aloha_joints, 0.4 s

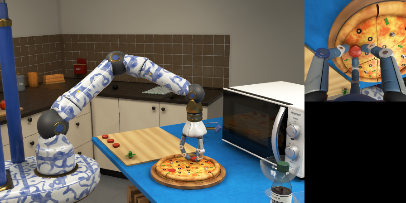R joints -15 49 -53 86 42 65 106, 563 -157 43, 1 1 -100, -88 -48 -1, 31, tips 0 -24 146, 20 12 146, -20 12 146. Torso joints 587. Base. Camera -159 -1321 579, 41 88 -22, 90 -43 -2
[-0.264, 0.864, -0.919, 1.500, 0.740, 1.141, 1.846, 0.22, 0.000, -0.024, 0.146, 0.020, 0.012, 0.146, -0.020, 0.012, 0.146, 0.587, 0.000, 0.000, 0.000]

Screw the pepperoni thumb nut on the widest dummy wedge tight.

[-0.173, 0.793, -0.746, 1.504, 0.596, 1.073, 1.041, 0.27, 0.000, -0.028, 0.147, 0.023, 0.014, 0.147, -0.023, 0.014, 0.147, 0.587, 0.000, 0.000, 0.000]
